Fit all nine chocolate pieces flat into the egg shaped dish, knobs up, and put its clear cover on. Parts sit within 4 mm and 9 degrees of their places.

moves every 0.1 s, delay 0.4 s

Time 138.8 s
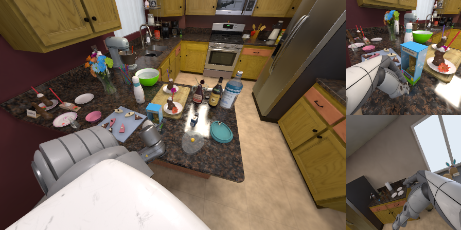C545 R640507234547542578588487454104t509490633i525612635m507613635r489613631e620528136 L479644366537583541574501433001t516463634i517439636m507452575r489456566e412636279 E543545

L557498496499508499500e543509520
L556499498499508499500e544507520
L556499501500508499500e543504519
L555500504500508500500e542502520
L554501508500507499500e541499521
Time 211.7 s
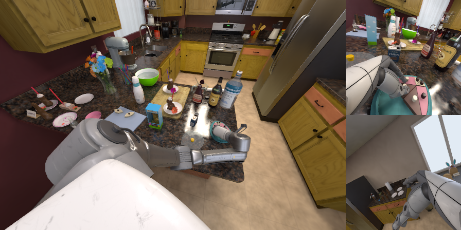C545 R639508234547542578588487454104t509490633i525612635m507613635r489613631e619528135 L583663379531569565590501456006t516466635i518436636m507452574r489456566e508630309 E543545

L456486491499502500500m500500502e460518500
L447490490499502501500m500500502r500500501e451519499
L443494489499502501500e449518496
L443497489498502501500m500500502e448516493
L443499489498503501500m500501501e447513491
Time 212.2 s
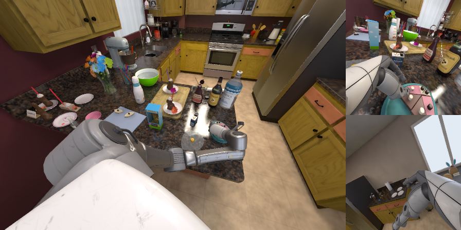C545 R639508234546542578588487454104t509490633i525612635m507613635r489613631e619528135 L573656377532570564589500455011t515468635i517431635m507452578r489457571e500634309 E543545

L443500489498503502500
L443501488499502502500e451510476
L443500489499502501500e455510464
L443500489498502501500e455507462
L443500490498503501500e456503463
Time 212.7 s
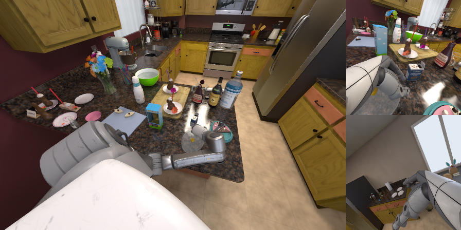C545 R639507234546542578588487454104t509490633i525612635m507613635r489613631e620529135 L545653371535572560587500450010t515468635i517430635m507453580r489457571e474643306 E543545

L443500491499503501500e455499464
L442500494499502502500
L442500496499502502500
L442500499499502501500e444484485
L442500501499503501500e443479487
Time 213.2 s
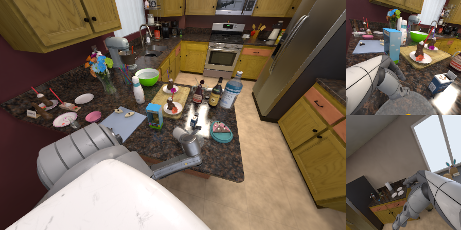C545 R639508234547542578588487454104t509490633i525612635m507613635r489613631e620529136 L516653366537575555584500445010t515468635i517430635m507453580r489457571e449646290 E543545

L442500504498503501500e445475488
L443500507498503501500e447472488
L443500511498502501500e450468491
L444500514499502502500e453466493
L446499518499502502500e457465496
